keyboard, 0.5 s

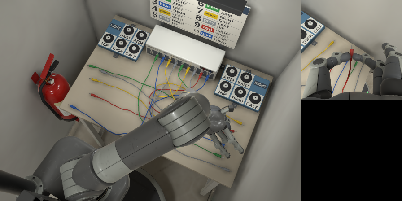R 283 1314 372, 65 74 -17, 2 -24 -97, 4, tips 0 -15 158, 30 96 176, 0 12 161, -30 96 176. Base. Camera 1470, -3 93 36, 100 3 0

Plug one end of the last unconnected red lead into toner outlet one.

> a78 r7 w87 k4 q21 l1 x3 index 0 -1 1
